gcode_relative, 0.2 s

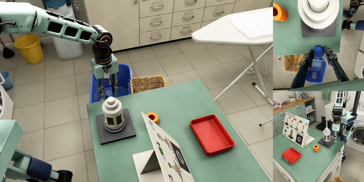R 438 329 956, -1 0 -100, -87 -49 1, 38. Camera 588 -320 1652, -3 69 -73, 100 2 -2

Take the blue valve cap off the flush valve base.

G91 G1 X-0.5 Y3.0 Z-35.0 A-0.1 B0.2 C-6.6 S26.2
